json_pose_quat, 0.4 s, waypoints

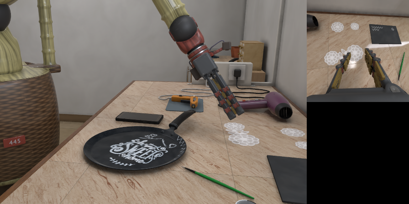R 584 531 853, 54 25 -81, 63 -76 18, 50. Camera 1083 -118 1097, -78 56 -27, 59 81 0
{"arm": {"position": [0.584, 0.531, 0.853], "rotation": [0.021, -0.884, -0.348, -0.311], "gripper": 0.050}}

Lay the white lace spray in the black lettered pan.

{"arm": {"position": [0.589, 0.533, 0.842], "rotation": [0.021, -0.885, -0.344, -0.312]}}
